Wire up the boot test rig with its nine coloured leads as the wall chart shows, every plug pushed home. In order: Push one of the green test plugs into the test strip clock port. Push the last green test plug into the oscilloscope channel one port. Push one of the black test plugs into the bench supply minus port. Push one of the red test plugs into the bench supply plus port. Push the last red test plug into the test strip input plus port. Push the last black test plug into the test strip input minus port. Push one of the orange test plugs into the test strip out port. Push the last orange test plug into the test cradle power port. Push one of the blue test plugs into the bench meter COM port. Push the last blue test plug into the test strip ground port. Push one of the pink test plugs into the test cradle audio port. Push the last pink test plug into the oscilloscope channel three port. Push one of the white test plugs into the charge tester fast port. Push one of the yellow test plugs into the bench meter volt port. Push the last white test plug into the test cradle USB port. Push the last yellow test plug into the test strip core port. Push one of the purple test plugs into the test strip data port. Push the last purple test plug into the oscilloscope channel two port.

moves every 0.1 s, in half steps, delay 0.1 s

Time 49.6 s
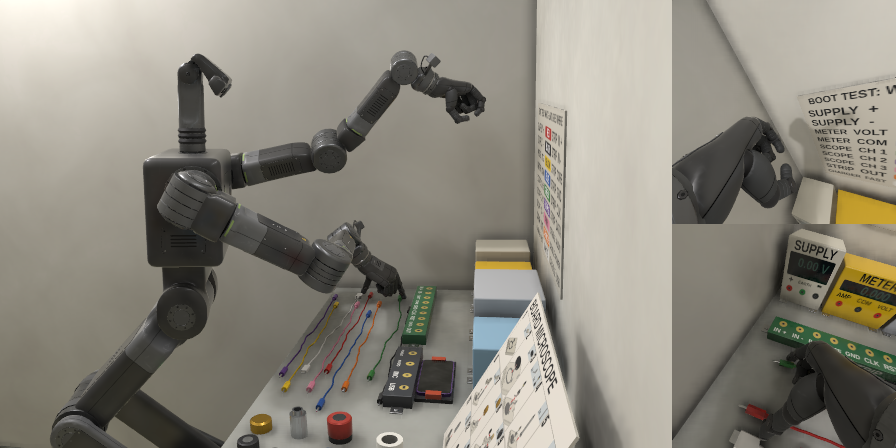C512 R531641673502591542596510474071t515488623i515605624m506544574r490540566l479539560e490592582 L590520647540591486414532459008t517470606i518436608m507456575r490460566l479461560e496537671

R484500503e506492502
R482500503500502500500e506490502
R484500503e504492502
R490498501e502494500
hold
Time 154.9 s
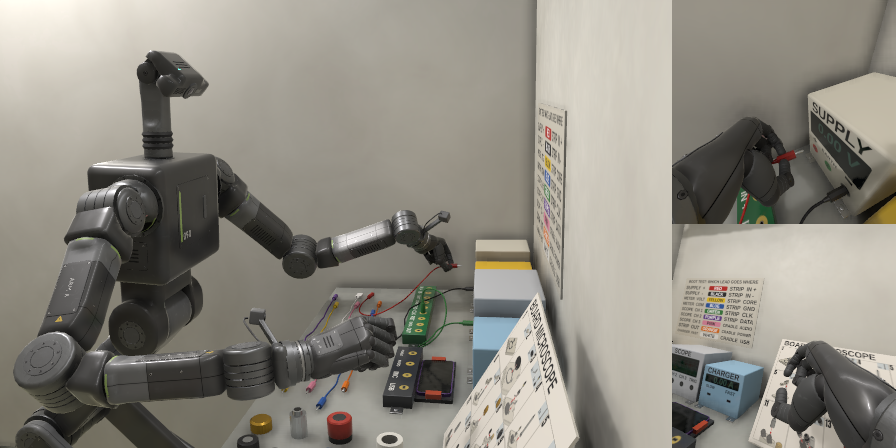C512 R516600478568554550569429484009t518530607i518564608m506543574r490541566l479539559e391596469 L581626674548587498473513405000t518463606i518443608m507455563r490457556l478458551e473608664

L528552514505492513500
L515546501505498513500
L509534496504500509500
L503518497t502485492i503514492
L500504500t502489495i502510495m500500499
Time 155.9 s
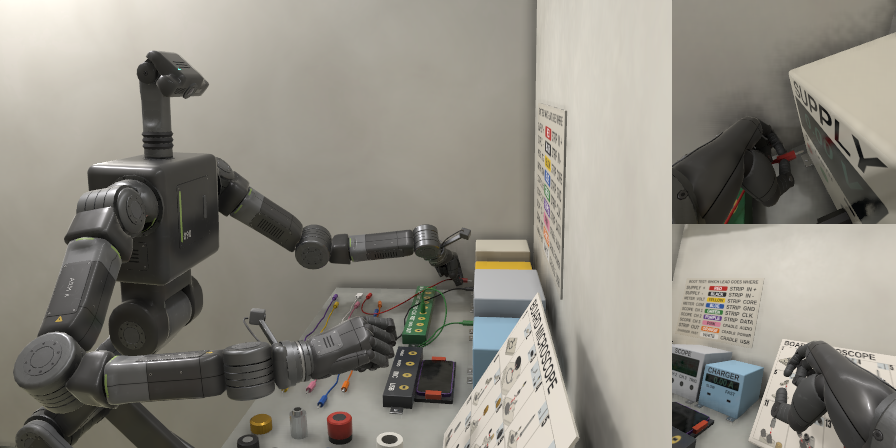C512 R516600478568554550569429484009t518530607i518564608m506543574r490541566l479539559e391596469 L587638677540591505478515404000t518464606i518443608m507455562r490457556l478458551e483600657

hold
hold
hold
hold
hold
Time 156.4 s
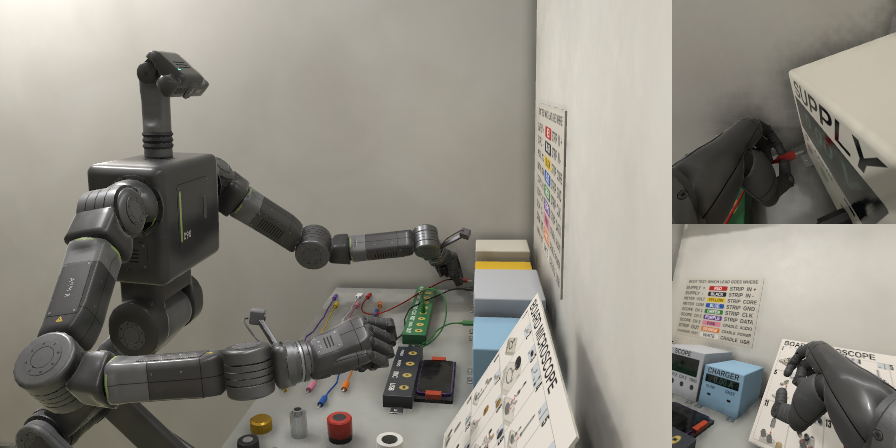C512 R516600478568554550569429484009t518530607i518564608m506543574r490541566l479539559e391596469 L587638677540591505478515404000t518464606i518442608m507455563r490457556l478458551e483600658

hold
hold
hold
hold
hold
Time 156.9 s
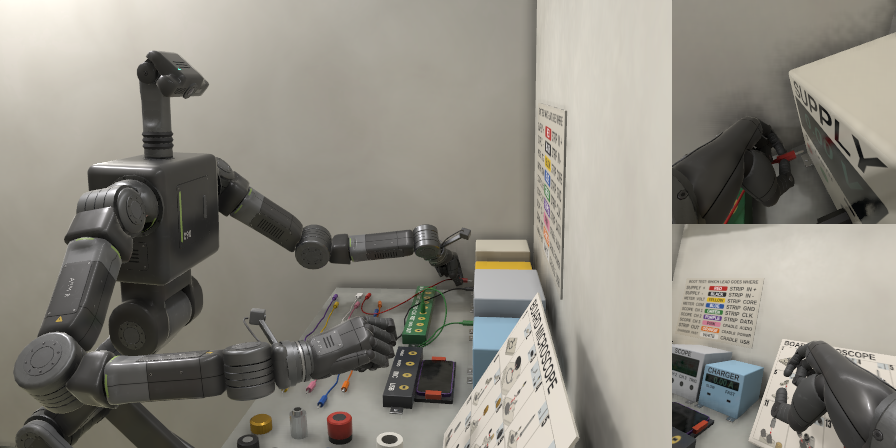C512 R516600478568554550569429484009t518530607i518564608m506543574r490541566l479539559e391596469 L587638677540591505478515404000t518464606i518442608m507455563r490457556l478458551e483600658

hold
hold
L504498499500496500500
L507496496500494500500
L509496494500496500500
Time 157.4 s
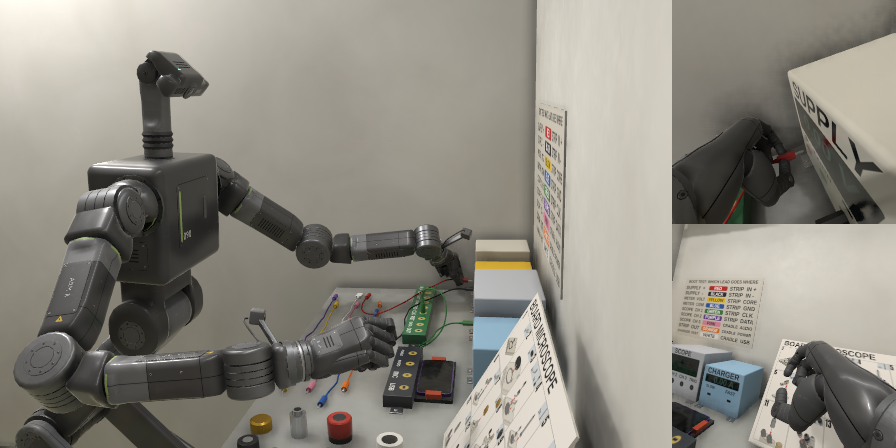C512 R516600478568554550569429484009t518530607i518564608m506543574r490541566l479539559e391597469 L588638676540591505479515403000t518464606i518442608m507455563r490457556l478458551e483599657

L506496499
L504498501
L506498501
L506496499
L506496499
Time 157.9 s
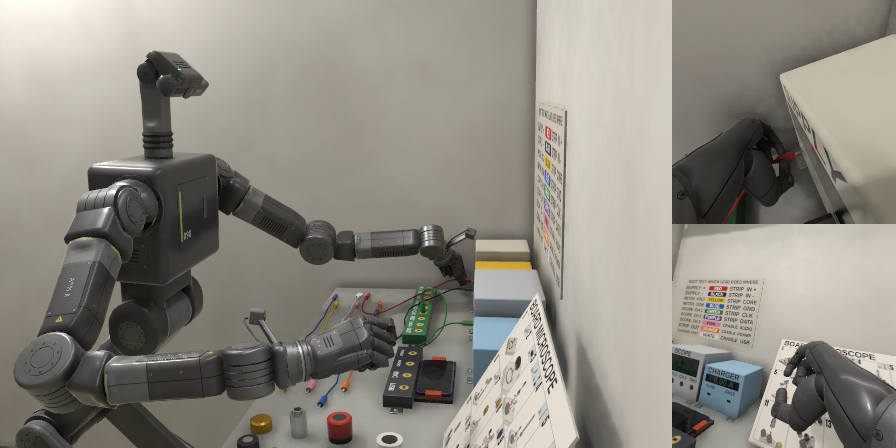C512 R516600478568554550569429484009t518530607i518564608m506543574r490541566l479539559e391596469 L590638676540591506480515403000t517464606i518443608m507455563r490457556l478458551e486596655

hold
Li502509496
Lt502490495i502510495
Lt502488494i502512494
Lt503486492i503514492
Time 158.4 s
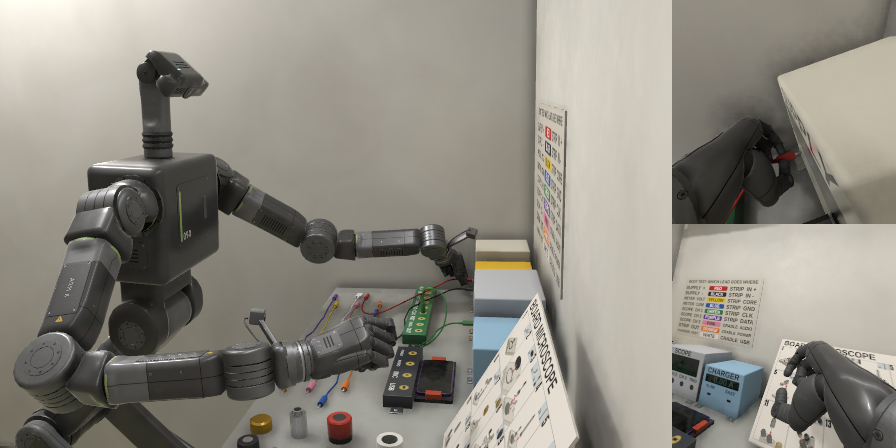C512 R516600478568554550569429484009t518530607i518564608m506543574r490541566l479539559e391596469 L590638675540591506480515403000t517464606i519443608m507455563r490457556l478458551e487595654

L504498499t503484491i503515491
L508498498t503483490i504516490
L512498497
L513498495
L513498495
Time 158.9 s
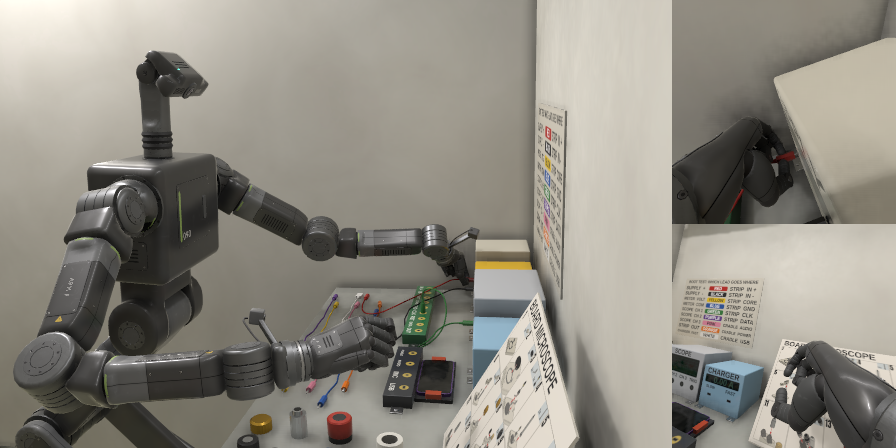C512 R515600478568554550569429484009t518530607i518564608m506543574r490541566l479539559e391597469 L592638675540592506481515403000t516463606i518443608m507455563r490457556l478458551e488594653

L515496494
L515498494
L517496494
L519496491
hold
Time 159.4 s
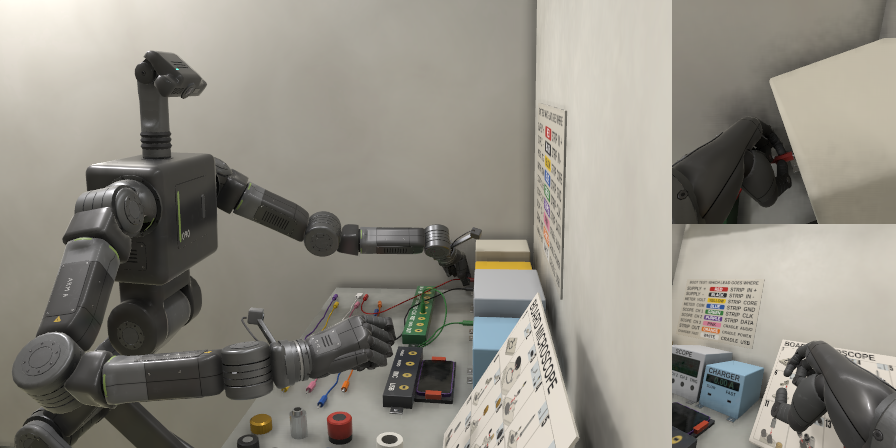C512 R515599478568554550569429484009t518530607i518564608m506543574r490541566l479539559e391597469 L593638675540592506481515403000t514463605i518443607m507455563r490457556l478458551e490590652

L517496492
L515496492
hold
hold
hold
hold
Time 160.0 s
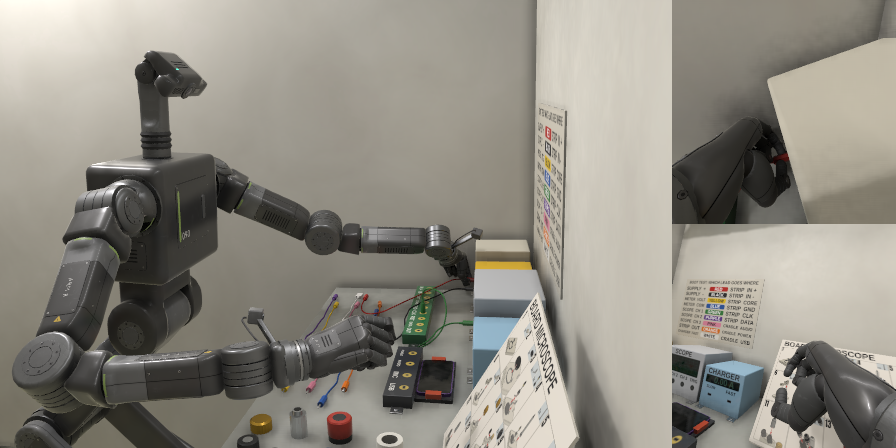C512 R515599478568554550569429484009t518530607i518564608m506543574r490541566l479539559e391597469 L593638675540592506481515403000t513463605i519443607m507455563r490457556l478458551e491589651

L512498491
hold
hold
L513500493
L511502493
L510502491
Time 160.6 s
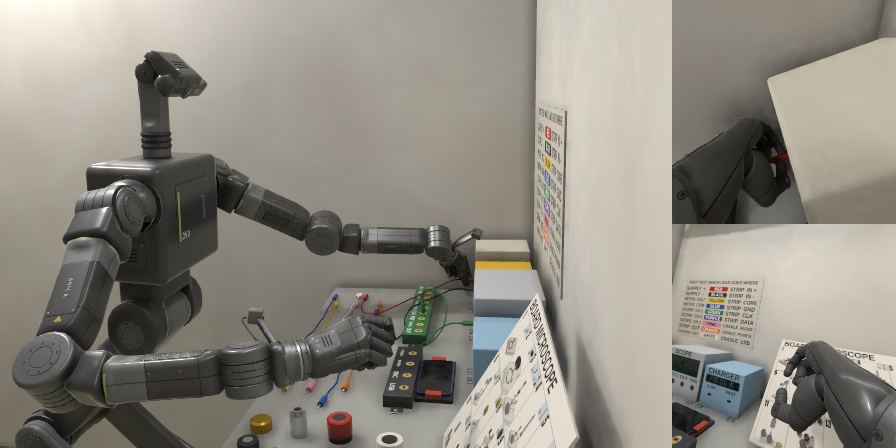C512 R515599478568554550569429484009t518530607i518564608m506543574r490541566l479539559e391596469 L593638675540591506481515403000t513462605i519443607m507455563r490457556l478458551e491589651

L509500487
L509498486
L509496486
L508494490
L506490492
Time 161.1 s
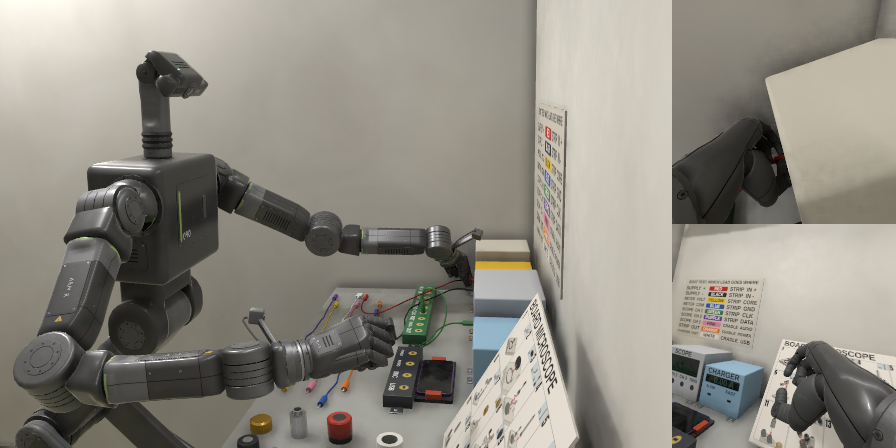C512 R515599478568554550569429484009t518530607i518564608m506543574r490541566l479539559e391597469 L594638674540591506481515403000t515462605i518442608m507455563r490457556l478458551e491590651

L507490496
L508492498
L508494500500500500500
L508496500
L507498496
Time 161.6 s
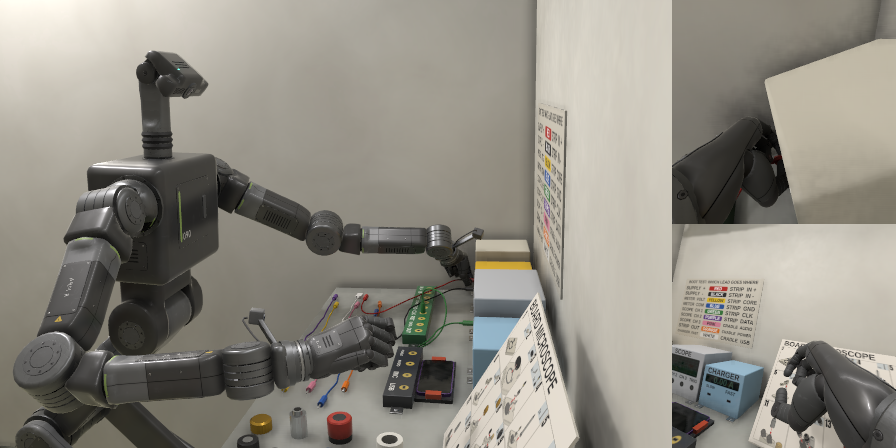C512 R515599478568554550569429484009t518530607i518564608m506543574r490541566l479539559e391596469 L594638674539592506481515403000t514463605i518443608m507455563r490457556l478458551e491589651

L505498495
hold
L505498495
hold
hold
L501498498t504485491
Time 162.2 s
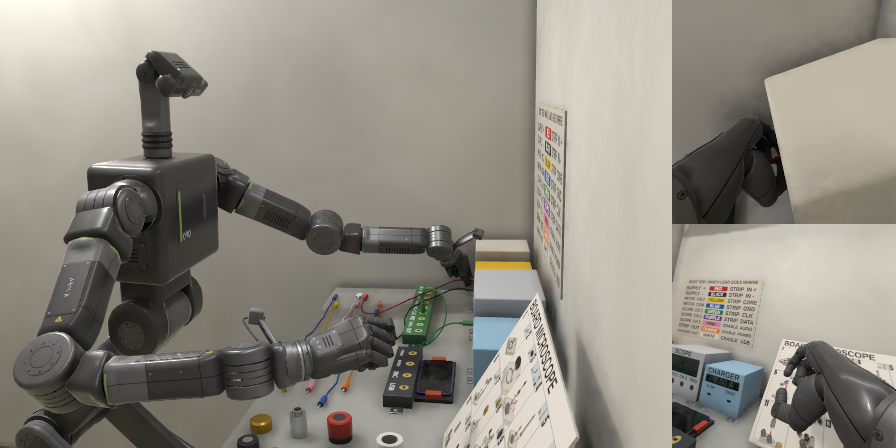C512 R515600478568554550569429484009t518530607i518564608m506543574r490541566l479539559e391596469 L594638674539592507482515403000t515463605i518443608m507455563r490457556l478458551e491589651

L498498499t503488494i502513493
L498498500t501496498i501505498
Lt500501500i499500500
Lt499501500i495499499
Lt499502500i498499499
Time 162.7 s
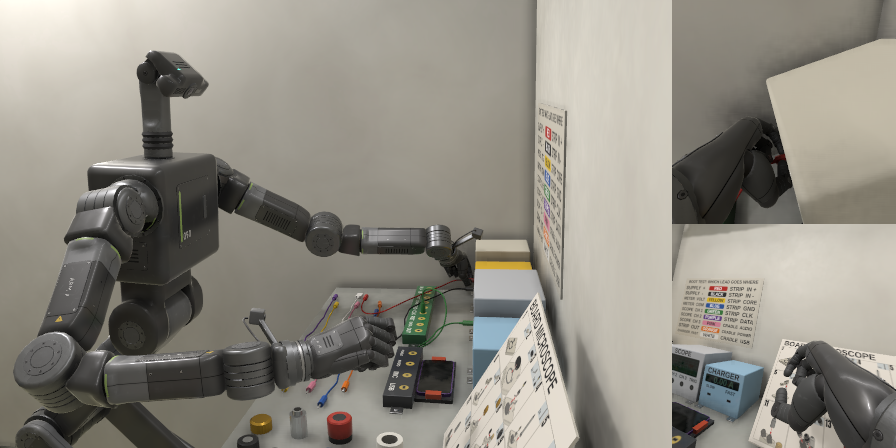C512 R516600478568554550569429484009t518530607i518564608m506543574r490541566l479539559e391597469 L594638674540592506481515403001t515464605i519441609m507455563r490457556l478458551e491590651

Lt500502500i499498499
Lt500505501i499495499m500501502r500501501l500501501
Lt502505501m500501505r500501502
L496498501t502503501m500502507r500502506l501502505
Lt503501500m500501507r500501504l501501504
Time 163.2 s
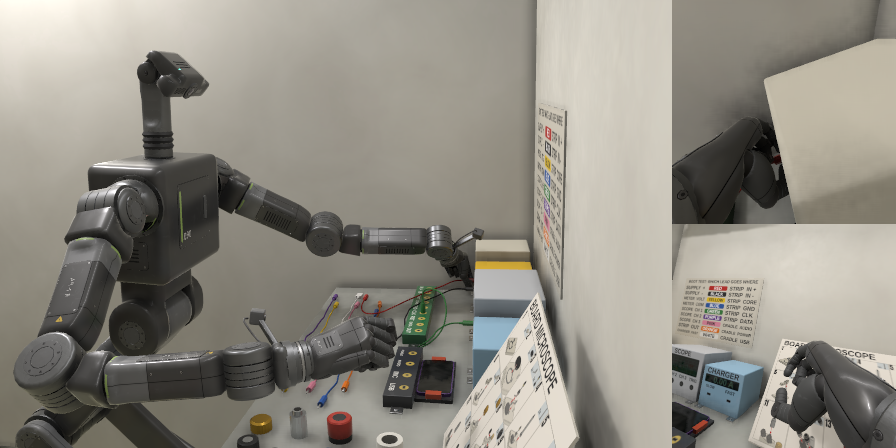C512 R516600478568554550569429484009t518530607i518564608m506543574r490541566l479539559e391597469 L594638674540592506481515403009t515470606i518436607m507456566r490458557l478459552e491590651

Lm499500506r500501507
L499498502l500501504
Lm500500503r500501504l500501504
hold
Li500501500m500500501r500500501
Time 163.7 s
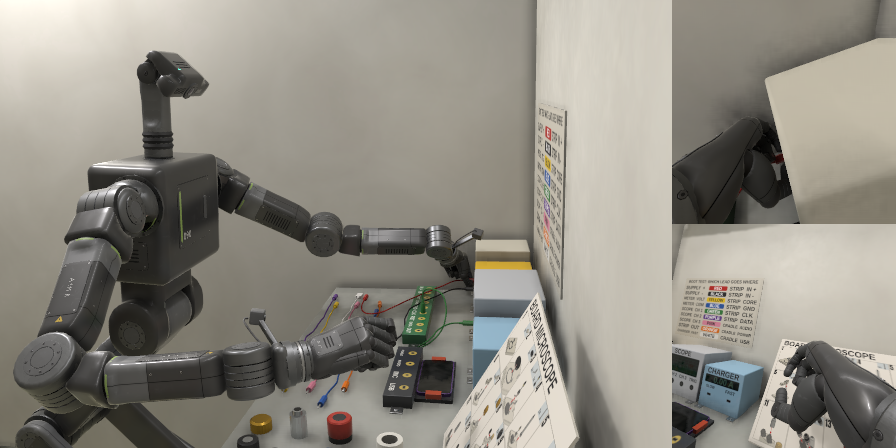C512 R516600478568554550569429484009t518530607i518564608m506543574r490541566l479539559e391596469 L594638674540592506481515403009t518470606i518435607m506457574r490460565l478461559e491590651

L499494502i500501501
L496474499500500498500
L491450498497500495500
L482430500494500485500
L469420499494502477500
L467416481497510478500e458546533
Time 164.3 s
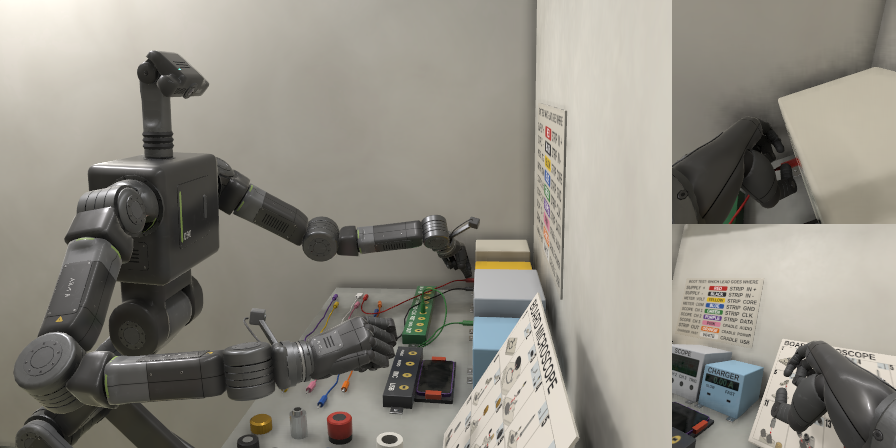C512 R516600478568554550569429484009t518530607i518564608m506543574r490541566l479539559e391596469 L592628674545589505482514403009t518470606i518436608m506457574r490460566l478461559e487595655

L472412459500516482500e471528523
L481416439504522489500
R499498504 L489422427505526497500
R498502525501504504500 L493426421506526501500
R497504548502506510500 L494428423506526501500
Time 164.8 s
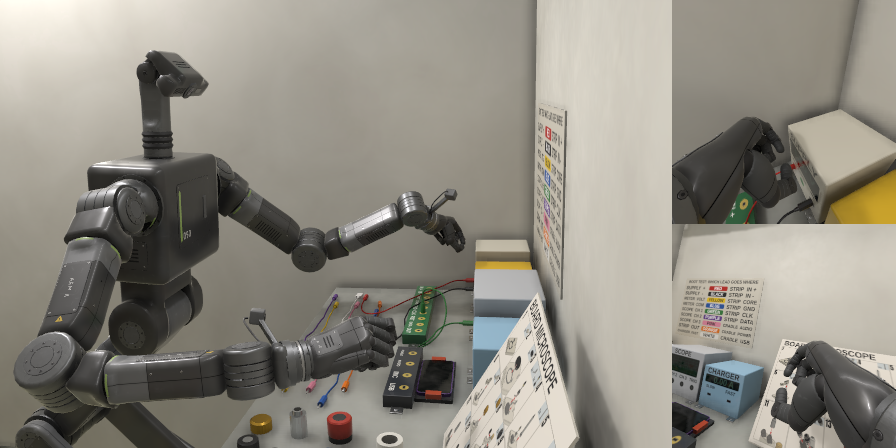C512 R516600478568554550569429484009t518530607i518564608m506543574r490541566l479539559e391596469 L586606661556583497469518407008t518470606i518436608m506457574r490460566l478461559e481602658

R498506560503506512500 L494436433506524501500
R498504562503506512500 L495448446504520501500
R497504564503506512500 L497452451504518499500
R497502558505506511500 L496458456504516499500
R496504552505508511500 L497460460504514501500
